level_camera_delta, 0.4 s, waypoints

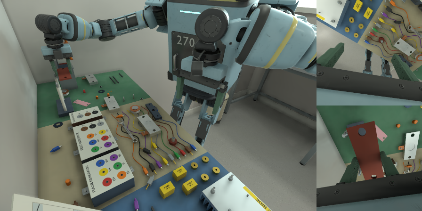R -438 329 733, 0 100 0, 86 0 51, 49. L 125 261 410, 0 100 0, -78 0 63, 110. Base. Camera 529, 2 56 83, 100 -4 0

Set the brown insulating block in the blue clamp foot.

R465506478500500500490 L500500500 B500500500
